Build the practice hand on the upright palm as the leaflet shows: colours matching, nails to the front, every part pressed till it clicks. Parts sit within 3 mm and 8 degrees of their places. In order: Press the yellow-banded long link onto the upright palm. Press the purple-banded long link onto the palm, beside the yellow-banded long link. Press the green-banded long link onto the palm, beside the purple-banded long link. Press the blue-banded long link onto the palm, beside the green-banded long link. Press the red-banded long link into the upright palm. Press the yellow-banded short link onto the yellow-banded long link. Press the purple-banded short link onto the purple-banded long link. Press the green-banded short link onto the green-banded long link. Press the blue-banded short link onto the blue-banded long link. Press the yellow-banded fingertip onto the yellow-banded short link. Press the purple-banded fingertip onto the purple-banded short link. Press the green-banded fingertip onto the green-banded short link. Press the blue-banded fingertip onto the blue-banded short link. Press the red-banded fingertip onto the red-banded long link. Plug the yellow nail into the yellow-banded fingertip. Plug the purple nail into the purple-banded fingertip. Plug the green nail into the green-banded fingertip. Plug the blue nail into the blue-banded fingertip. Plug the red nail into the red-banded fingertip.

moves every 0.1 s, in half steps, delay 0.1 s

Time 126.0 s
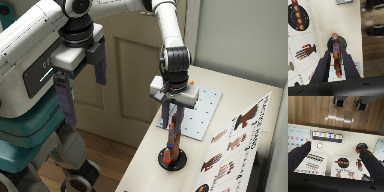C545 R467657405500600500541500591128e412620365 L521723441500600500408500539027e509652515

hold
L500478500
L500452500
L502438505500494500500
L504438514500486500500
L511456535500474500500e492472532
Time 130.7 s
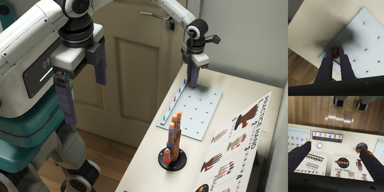C545 R467657405500600500541500591128e412620365 L549768539500600500542500409016e491672577

L496438486500510500500
L492424473502522501500
L484426449502538501500
L478436427500548500500e514474483
L476442417500556500500
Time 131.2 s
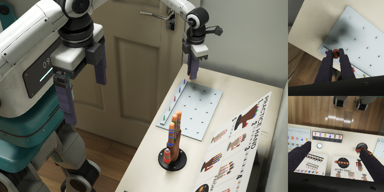C545 R467657405500600500541500591128e412620365 L547750530501600500522500402016e491667577

L475444416499562502500
L473444415501568503500
L474442413499572502500
L476442414499574502500
L475442416500578500500e526468451
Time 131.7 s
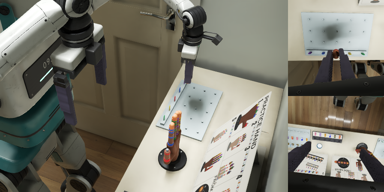C545 R468657405500600500541500591128e412620365 L540736509500600500467500406016e496662570

L475442416500580500500e524464447
L474442413499580502500e524468443
L476442414499580502500e521470439
L476444414500582500500e519470435
L476444414498580499500e515470433
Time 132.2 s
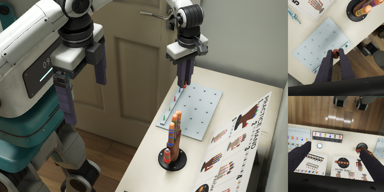C545 R468657405500600500541500591128e412620365 L533719484500600500408500461016e504651551

L474446413500576500500e514476432
L473454411499574502500e512480423
L471468405499570502500
L472484401498564499500
L470498400498560499500
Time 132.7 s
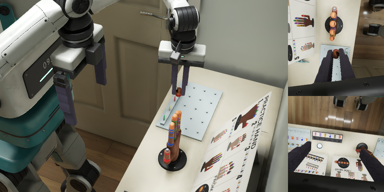C545 R468657405500600500541500591128e412620365 L526707462499600500403499524016e507646533

L471504403498554499500
L474506409498546499500
L480506428498530499500
L487504452500514500500
L494502477
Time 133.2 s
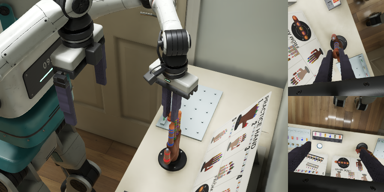C545 R467657405500600500541500591128e412620365 L519708437500600501424500565016e507647510

hold
hold
hold
L500522500
L498546499
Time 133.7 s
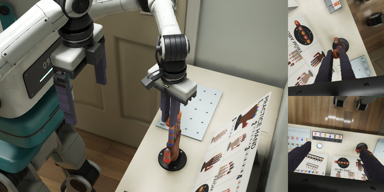C545 R467657405500600500541500591128e412620365 L518708434500600500425500566016e506648507

L500560500e508520506
L500566500
L500568500498498499500
L499568502
L502564501
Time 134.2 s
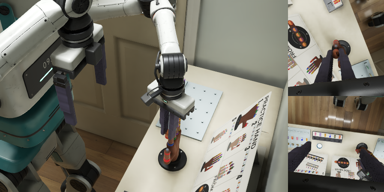C545 R467657405500600500541500591128e412620365 L518724434500600500424500565016e509654508

L500558500
L498542499
L500524500
L500516500
L500514500
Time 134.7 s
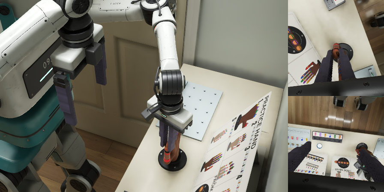C545 R467657405500600500541500591128e412620365 L518737434500600500424500565016e510661508

L500514500
L500512500
L500510500
hold
hold
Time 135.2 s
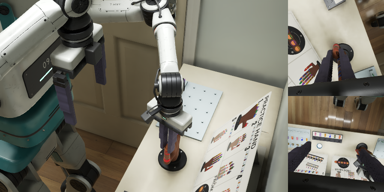C545 R467657405500600500541500591128e412620365 L518739434501600500424501565016e510662508

L500502500
L500498500
L500496500
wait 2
L500498500500500500515
L500500500500500500511
hold
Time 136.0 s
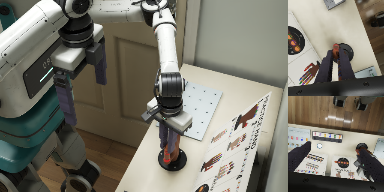C545 R468657405500600500541500591128e412620365 L518739434500600500424500565016e510662508

hold
hold
hold
hold
L500476500
L500448500
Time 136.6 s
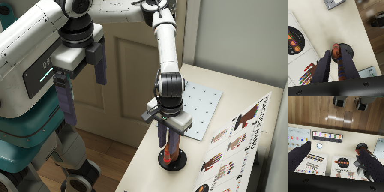C545 R467657405500600500541500591128e412620365 L518739434500600500424500565027e510662508

L500418500
L500402500500500500489
L499402502e487452500
L500412504502498501500e485454499
L503438524502496501500
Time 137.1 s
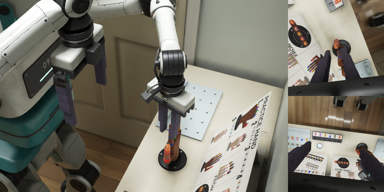C545 R467657405500600500541500591128e412620365 L518715434500600500424501565021e507649509

L506464548500496500500
L509484577500494500500
L510496596500492500500
L509508607502492501500
L510520608501492503500
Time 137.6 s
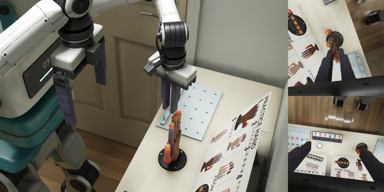C545 R467657405500600500541500591128e412620365 L520708450501600499421501561016e508647524

L511542599501490503500e492522596
L509562589502490501500
L507574581502490501500
L508582574502490501500
L509586573500490500500
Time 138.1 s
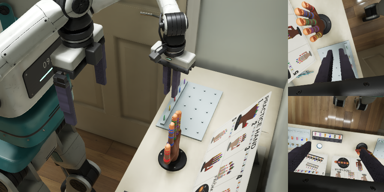C545 R467657405500600500541500591128e412620365 L522721476500600499416500554016e506655549

L507586572500490500500
L507584572500490500500
L505584571502492501500
L506586565500492500500e476528541
L506584553501492498500
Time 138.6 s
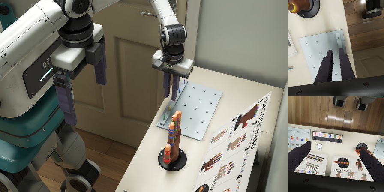C545 R467657405500600500541500591128e412620365 L524744496499600500411500546016e500667566

L504568531
L501550512500496500500
L501526503
hold
L500500500
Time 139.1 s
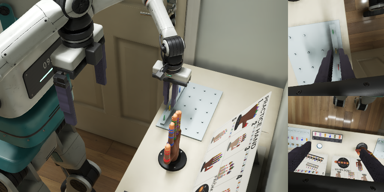C545 R467657405500600500541500591128e412620365 L525760503500600500409500542016e498672570

hold
L500502500
L500514500
L500526500500498500500
L500522500
L502512501
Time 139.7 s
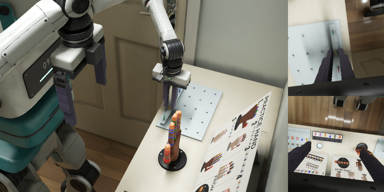C545 R467657405500600500541500591128e412620365 L525764503500600500409500541016e498673569

hold
hold
L500500500500500500484
hold
hold
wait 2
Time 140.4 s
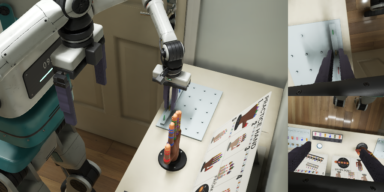C545 R467657405500600500541500591128e412620365 L525765503500600500409500541004e498673569

hold
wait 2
L500482500
L499460497
L499438488
L502424476
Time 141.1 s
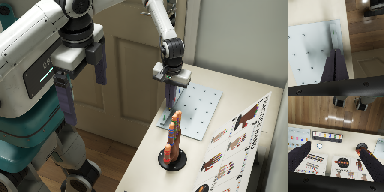C545 R468657405500600500541500591128e412620365 L525761503500600500409500541001e498672570

L503418456e517468473
L502422442e525464457
L502424433e529460443
L501424430502498501500
L501424430500498500500
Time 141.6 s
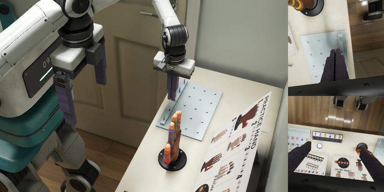C545 R467657405500600500541500591128e412620365 L525740491500600500409500541001e502663562

L503424431
L502424433
L503426431
L503438427500498500500
L501454426
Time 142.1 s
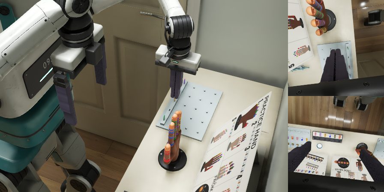C545 R467657405500600500541500591128e412620365 L526719472500600500408500540001e507654544

L502480437
L501498455
L501504478
hold
hold
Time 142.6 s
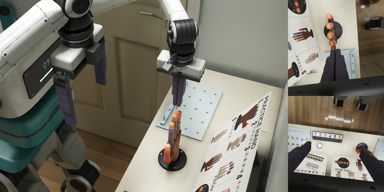C545 R468657405500600500541500591128e412620365 L526713458500600500408499539001e509651530

hold
L500516500
L502528501e502504501
L503526499
L504514497
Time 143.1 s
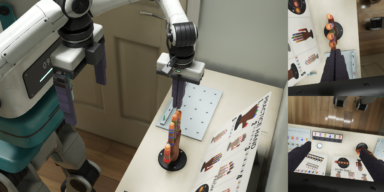C545 R467657405500600500541500591128e412620365 L526716458500600500408500539001e509651530

L503510499
L502510501
L500510500
L500510500
L500510500
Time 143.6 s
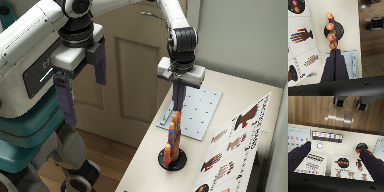C545 R467657405500600500541500591128e412620365 L527720457500600500408500539001e509653530

L500508500
L502508501
hold
hold
L500502500
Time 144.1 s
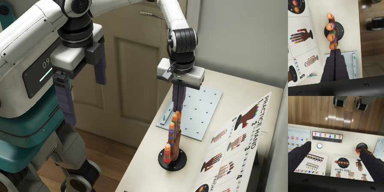C545 R467657405500600500541500591128e412620365 L527720457500600500408500539001e510653530

L500498500
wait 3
L500498500500500500515
L500500500
hold
hold
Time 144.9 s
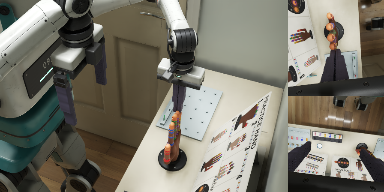C545 R468657405500600500541500591128e412620365 L527720457500600500408500539001e510653530

hold
hold
hold
L500480500
L501462503
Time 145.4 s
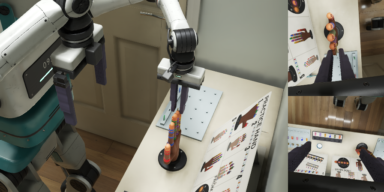C545 R468657405500600500541500591128e412620365 L527719457500600500408500539016e509652530

L503464515
L505480532
L510502558500502500500
L515520578
L516538588
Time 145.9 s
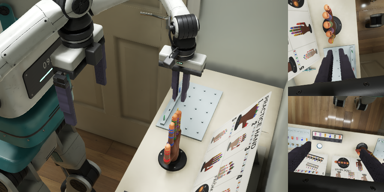C545 R467657405500600500541500591128e412620365 L528715466500600500408500540016e508651537

L516546593
L517550595e477524576
L518550594
L518548594500502500500
L518550594
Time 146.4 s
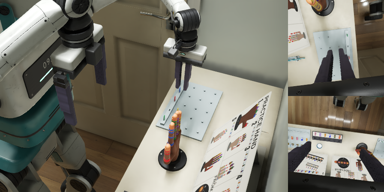C545 R467657405500600500541500591128e412620365 L533727492500600499408500540016e503659559

L518550594
L516550593
L518550594
L517550595503502499500
L518548594
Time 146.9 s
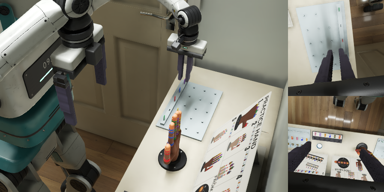C545 R467657405500600500541500591128e412620365 L538741518500600499409500541016e493668576

L517550591
L516556584500500500500
L513560568
L509554543
L504542518e498502499
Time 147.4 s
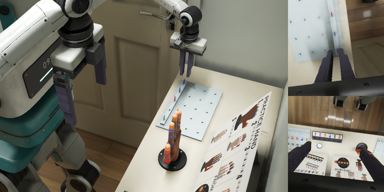C545 R467657405500600500541500591128e412620365 L542756540500600500409500542016e484673584

L500524504e502498496
Le499496497
hold
hold
L500514500
